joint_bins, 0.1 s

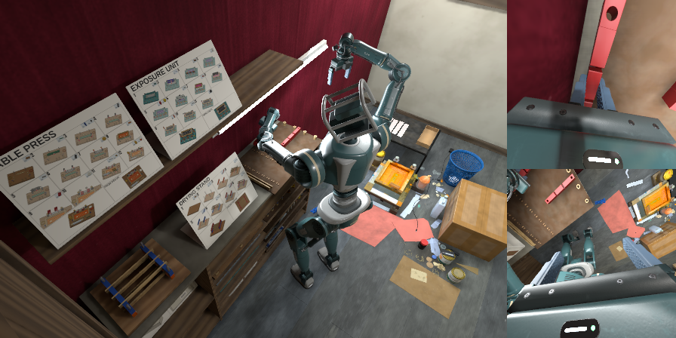R joints 163 35 -129 84 -38 108 -143, 372 -238 498, 0 0 -100, 0 -100 0, 110. L joints 80 5 -90 51 -114 77 -18, 633 58 55, 28 12 -95, -88 -37 -30, 19. Torso joints 426. Base. Camera -651 926 1430, 57 -35 -74, -53 -85 -1

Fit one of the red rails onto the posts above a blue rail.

128 128 128 128 128 128 128 255 132 140 129 151 129 136 139 0 128 128 128 128
